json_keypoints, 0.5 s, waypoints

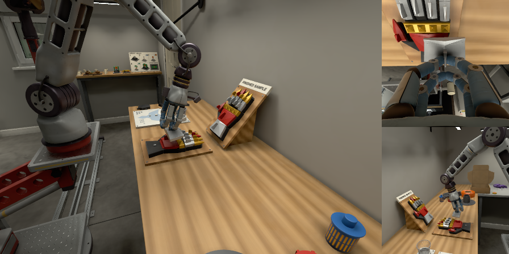R 661 -207 130, -34 -2 -94, 0 -100 2, 0, tips 19 -7 145, 18 7 146, -18 5 145, -18 -4 145. Base. Camera 519 -802 409, 33 84 -43, 93 -36 0
{"arm": {"points": [702.0, -204.6, 242.5, 661.3, -196.7, 129.4, 661.3, -216.7, 129.8], "thumb": [18.6, -6.9, 144.8], "index": [18.4, 7.4, 145.6], "middle": [-18.4, 4.6, 144.7], "ring": [-18.4, -3.9, 144.7]}, "base": [0.0, 0.0, 0.000]}

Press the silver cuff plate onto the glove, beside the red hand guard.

{"arm": {"points": [636.5, -163.5, 217.3, 594.8, -154.0, 104.7, 594.2, -174.0, 105.1], "thumb": [18.6, 30.7, 114.2], "index": [18.4, -43.6, 94.0], "middle": [-18.4, -43.6, 94.7], "ring": [-18.4, 44.1, 94.7]}, "base": [0.0, 0.2, 0.000]}
